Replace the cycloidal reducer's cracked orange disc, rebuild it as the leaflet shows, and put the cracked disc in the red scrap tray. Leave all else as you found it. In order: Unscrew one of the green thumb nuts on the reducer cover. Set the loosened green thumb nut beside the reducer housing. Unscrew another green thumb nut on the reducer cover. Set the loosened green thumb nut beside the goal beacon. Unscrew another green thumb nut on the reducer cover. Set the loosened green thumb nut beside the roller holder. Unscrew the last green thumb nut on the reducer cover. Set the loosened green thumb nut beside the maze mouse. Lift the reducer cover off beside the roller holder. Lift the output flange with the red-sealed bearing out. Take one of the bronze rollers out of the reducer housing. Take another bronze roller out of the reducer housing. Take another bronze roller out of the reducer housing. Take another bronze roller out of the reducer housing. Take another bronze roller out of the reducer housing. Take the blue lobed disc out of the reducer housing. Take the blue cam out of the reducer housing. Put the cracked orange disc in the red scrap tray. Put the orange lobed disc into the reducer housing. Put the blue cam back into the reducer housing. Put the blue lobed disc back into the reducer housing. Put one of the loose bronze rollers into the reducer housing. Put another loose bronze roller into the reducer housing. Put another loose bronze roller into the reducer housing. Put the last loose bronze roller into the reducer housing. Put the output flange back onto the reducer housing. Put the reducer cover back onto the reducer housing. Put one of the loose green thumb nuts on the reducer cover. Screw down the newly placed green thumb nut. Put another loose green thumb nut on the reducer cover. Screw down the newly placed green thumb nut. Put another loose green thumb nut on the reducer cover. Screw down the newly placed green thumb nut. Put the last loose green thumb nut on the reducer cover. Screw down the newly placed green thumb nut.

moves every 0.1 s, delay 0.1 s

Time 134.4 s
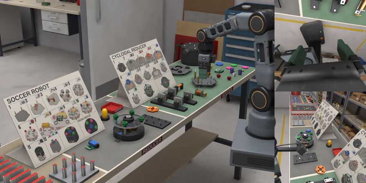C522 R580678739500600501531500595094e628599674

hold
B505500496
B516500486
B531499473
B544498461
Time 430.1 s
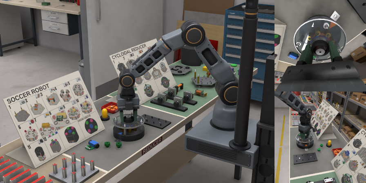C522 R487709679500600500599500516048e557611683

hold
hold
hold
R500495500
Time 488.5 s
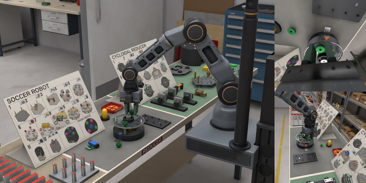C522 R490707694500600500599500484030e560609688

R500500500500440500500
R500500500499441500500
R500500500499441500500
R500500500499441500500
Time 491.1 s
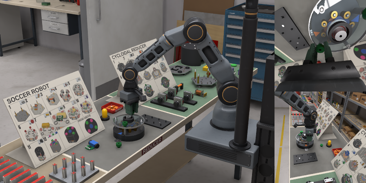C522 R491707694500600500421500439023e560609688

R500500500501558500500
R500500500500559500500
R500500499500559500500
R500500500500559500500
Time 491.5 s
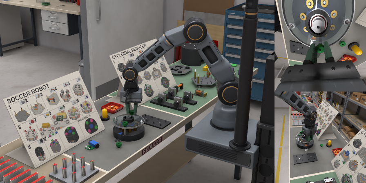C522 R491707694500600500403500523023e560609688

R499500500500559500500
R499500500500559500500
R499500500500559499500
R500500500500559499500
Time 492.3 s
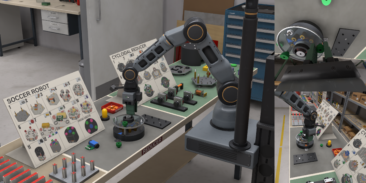C522 R491707694500600500543500590022e560609688

R500500500500559499500
R500500500501559499500
R500500500501559500500
R500500500501559500500
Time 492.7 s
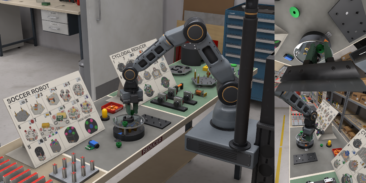C522 R491707694500600500597500523022e560609688

R500500500500559500500
R500500500500560500500
R500500500500559499500
R499500500501559499500
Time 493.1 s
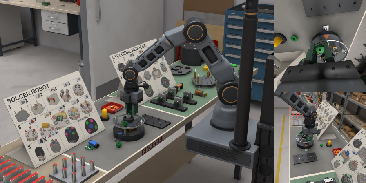C522 R491707694500600500579500439022e560609688

R499500500501555500510
R499500500500534500508
R499500500500513500500
hold
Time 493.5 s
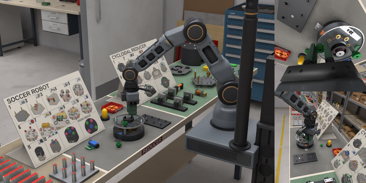C522 R491708694500600500517500401022e560609688

hold
hold
R501500500500495500500
R501500500500475500500
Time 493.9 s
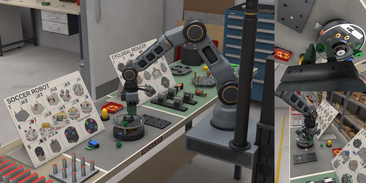C522 R490708694500600500515500401030e560609688

R500500500500453500500
R500500500499442500500
R500500500499442500500
R500500500499442500500
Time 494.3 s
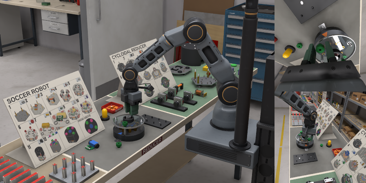C522 R490708694500600500568500427030e560609688

R500500500500440500500
R500500500500441501500
R500499500499442500500
R500500501499442500500
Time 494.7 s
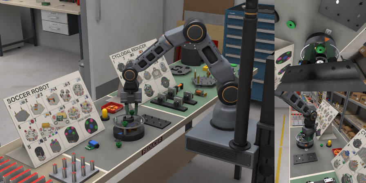C522 R490708694500600500600500507030e560609688

R500500501499441500500
R500500500500440500500
R500500500500441500500
R500500500500441500500
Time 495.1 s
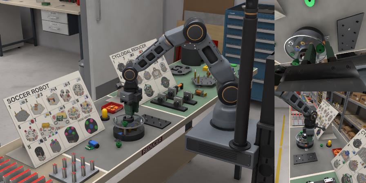C522 R490707694500600500557500582030e560609688

R500500500499441500500
R500500500499441500500
R500500500500441500500
R500500500500441500500
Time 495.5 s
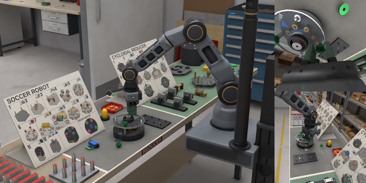C522 R490708694500600500472500596030e560609688

R500500500499441500500
R500500500499441500500
R500500500499442501500
R500499500500441501500
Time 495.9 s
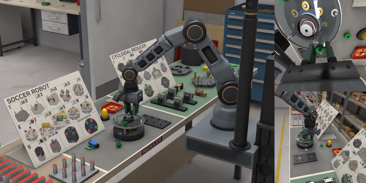C522 R490708694500600500408500539030e560609688

R500499500500441500500
R500500500500441500500
R500501500499445500488
R501500500500466500500
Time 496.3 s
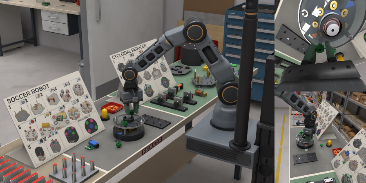C522 R490707694500600500412500453030e560609688

R500500500500488500500
R500500500
hold
hold
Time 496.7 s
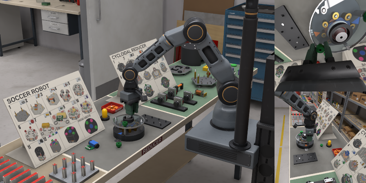C522 R491708694500600500431500428023e560609688

R499500500500504500500
R499500500500525500500
R499500500500547500500
R499500500501558500500
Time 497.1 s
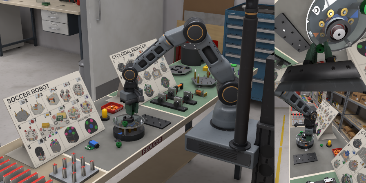C522 R491708694500600500415500448023e560609688

R500500500501560500500
R500500500500559500500
R500500500500560500500
R500500500501559500500
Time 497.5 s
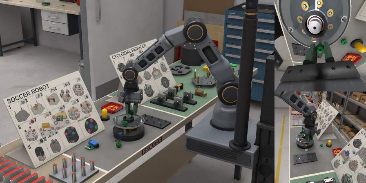C522 R491708694500600500406500534023e560609688

R500500500501558499500
R500500500500559500500
R500500500500559500500
R500500500500559500500
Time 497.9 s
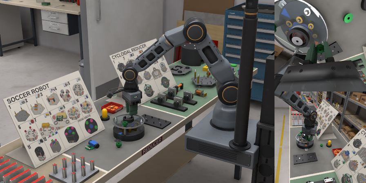C522 R491708694500600500467500594023e560609688

R500500500500559500500
R500500500500559500500
R500500500501560500500
R500500500501559500500
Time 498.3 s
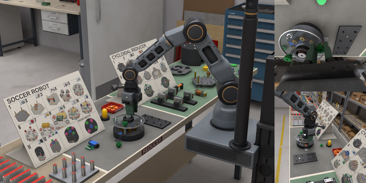C522 R491708694500600500553501585023e560609688

R500500500500559500500
R500500500500559500500
R500500500500560500500
R500500500500560500500
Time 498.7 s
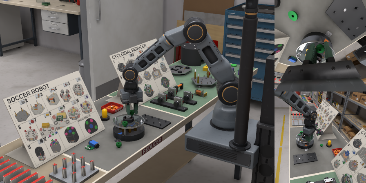C522 R491708694500600500599500512025e560609688

R500500500500559500500
R500500500500560499500
R500500500500559499500
R500500500501560500500
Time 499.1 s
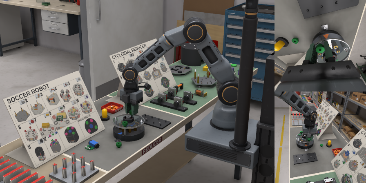C522 R491708694500600499572499431025e560609688

R500500500501556500500
R500499500500535500500
R500498500
hold
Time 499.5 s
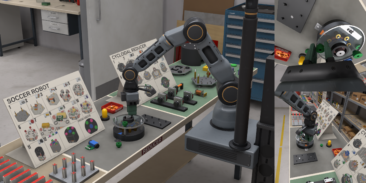C522 R491708694500600500516500401024e560609688

hold
R500498500500501500510
hold
R500498500500500500500
hold
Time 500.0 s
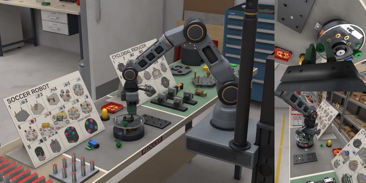C522 R490707694500600500515500401033e560609688

R500496500
R500487500
R497478502500493500500
R492473507500479500500
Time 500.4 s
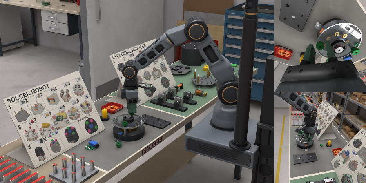C522 R490703694500600500517500401034e561608688

R486477512500465500500
R481487515500454500500
R479498516500449500500
R479505516499447500500
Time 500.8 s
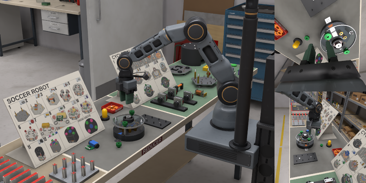C522 R484695700500600500568500426034e561608689

R479513516499446500500
R478521517500446500500
R480532516500449501500
R483542513499456501500
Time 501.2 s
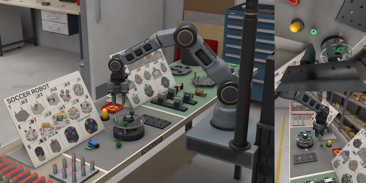C522 R474702707501600500600499498034e551615693

R488544510500468500500
R493537505500483500500
R498523501500494501500
R500509500
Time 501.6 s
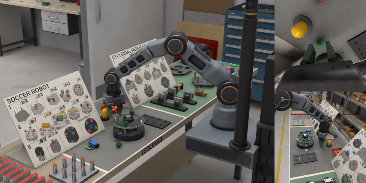C522 R470719710501600499593500537034e542625696

hold
R500500500
hold
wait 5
R500509500
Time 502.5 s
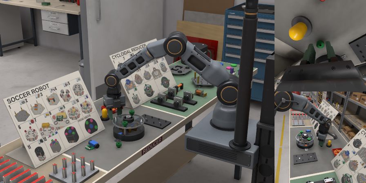C522 R470721710500600500593500537034e541626697

R500516501500499500500
R500512501
R500503500500500500484
hold
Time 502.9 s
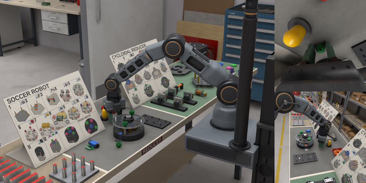C522 R470725711500600500593500538034e539628697

hold
hold
hold
hold
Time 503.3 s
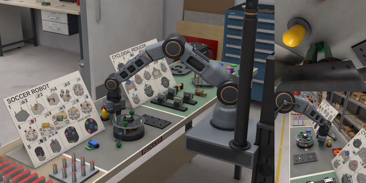C522 R470725710500600500593500537023e539628697

R500498500
R501488500500497500500
R501477498500491500500
R501468494500474500500
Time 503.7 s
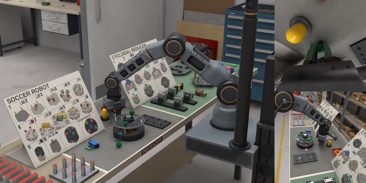C522 R470722710500600500591500541022e540627697

R501467490500456500500
R501471488500447500500
R501478487500444500500
R501483487499443500500
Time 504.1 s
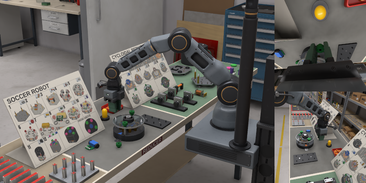C522 R470708706500600500547500588022e545621694

R501487487499444500500
R501489487500444500500
R502491487500444500500
R502492487500444500500
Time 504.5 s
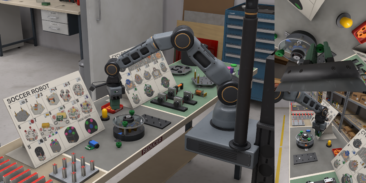C522 R471703700500600500464500593022e548618691

R501493488499445500500
R501494487499444500500
R501495487500444500500
R502496487500444500500
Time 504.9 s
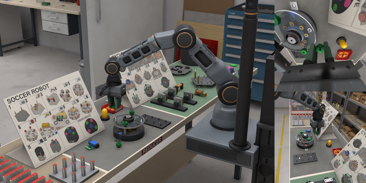C522 R471700694500600500406500534022e549617689

R502497487500444500500
R501498487500444500500
R501499488499443500500
R501501488499444500500
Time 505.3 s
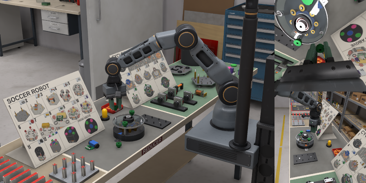C522 R472699688500600500412500452022e550616686

R501504488499446500500
R501510489500454500500
R501515492500466500500
R501510496500481500500
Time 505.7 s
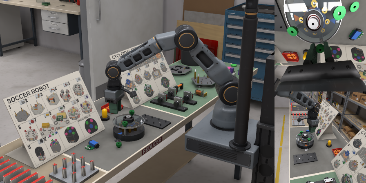C522 R472702684500600500468500405022e550616684

hold
hold
R500500500
hold
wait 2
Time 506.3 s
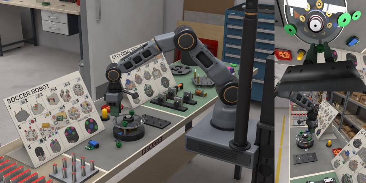C522 R473704683500600500478500403022e549617684

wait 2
R500503500
R499506501
hold
R500502500
hold
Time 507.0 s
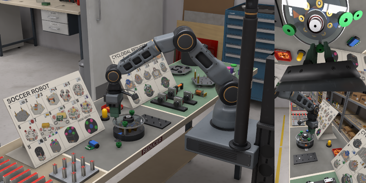C522 R472705683500600500478500403022e548617684

hold
R500503500
R500505500500504500500
R500504500500524500500
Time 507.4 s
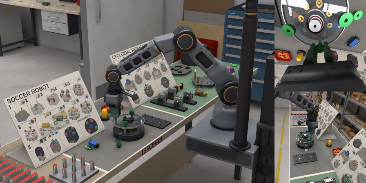C522 R472706683500600500478500403022e548618684

R500501500500546500500
R500501500500557500500
R500501500500559500500
R500501500501560500500
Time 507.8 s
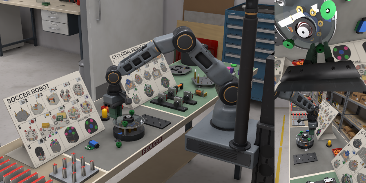C522 R472707683500600500428500431022e548618684

R500501500501560500500
R500501500500559500500
R500501500500559500500
R500501500501559500500
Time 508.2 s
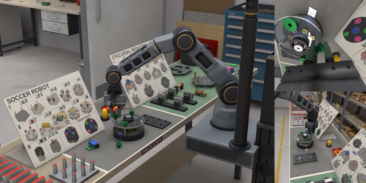C522 R473707683500600500401500513022e548618684

R500501500501560500500
R500501500500559500500
R500501500500559500500
R500501500500558500500
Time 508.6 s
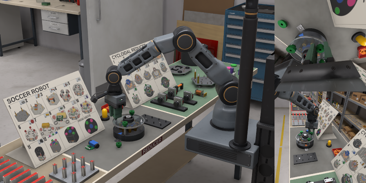C522 R473707683500600500448500586022e548618684

R500501500500559500500
R500501500501559499500
R500501500501559499500
R500501500500560500500
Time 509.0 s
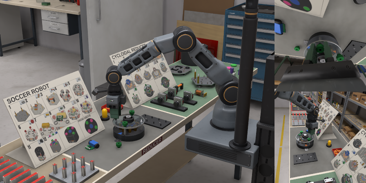C522 R473707683500600500533500594022e548618684

R500501500500559500500
R500501500501559500500
R500501500501560500500
R500501500500560500500
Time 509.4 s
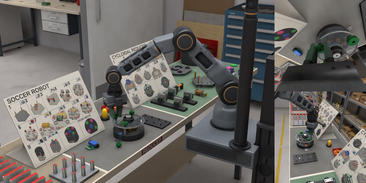C522 R473707683500600500594500533022e548618684

R500501500500559500500
R500501500501559500500
R500501500501559500500
R500501500500559500500
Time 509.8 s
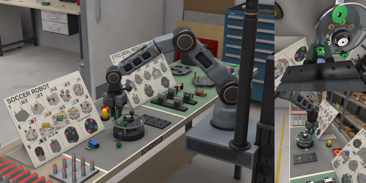C522 R472707683500600500585500447022e548618684

R500501500500555500510
R500501500500534500508
R500501500500512500500
hold
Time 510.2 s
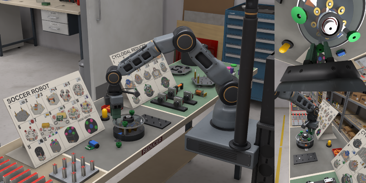C522 R472707683500600500526500404022e548618684

R500500500500496500500
R500499500500475500500
R500499500500453500500
R500500500500443500500
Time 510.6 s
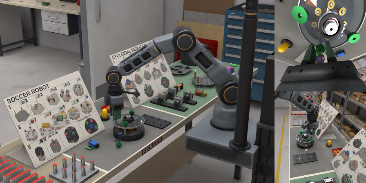C522 R473707683500600500540500408030e548618684

R500500500500441500500
R500500500499441500500
R500500500499441500500
R500500501500441500500
